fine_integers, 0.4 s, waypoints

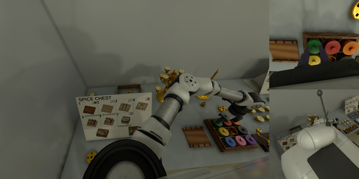R 404 -609 88, 1 1 -100, 13 -99 -1, 30. Base. Head -12 48. Camera 247 -17 696, 65 -14 -74, -21 -98 0
40365,-60917,8846,-31288,-1998,-149,2987,0,0,0,-2082,8391

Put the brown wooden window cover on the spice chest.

42107,-58695,16645,-31282,-2002,-144,4187,0,0,0,-2069,8391
